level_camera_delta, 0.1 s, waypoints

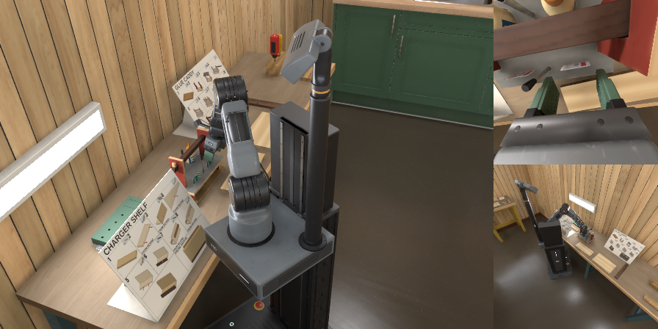R -192 1162 1592, -26 95 14, 42 -2 91, 60. Base. Camera 1305, -3 61 79, 100 5 0

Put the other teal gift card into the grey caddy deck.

R500495500500500500500 B501500499
